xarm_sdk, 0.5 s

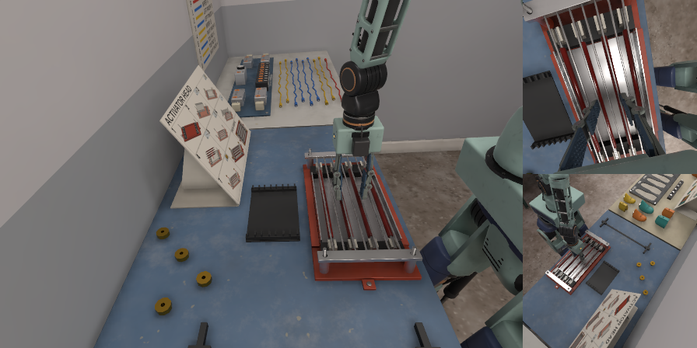R 294 -159 69, 0 0 -100, -100 0 0, 47. Base. Camera 451 459 564, 8 -82 -57, -100 -4 -8
arm.set_servo_cartesian([293.7, -159.1, 68.9, 179.9, -0.1, -90.1])
arm.set_gripper_position(289)
base.move(0.0, 0.0, 0.0)

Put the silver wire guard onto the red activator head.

arm.set_servo_cartesian([293.2, -158.2, 66.9, 179.9, -0.1, -90.1])
arm.set_gripper_position(381)
base.move(0.0, 0.1, 0.0)
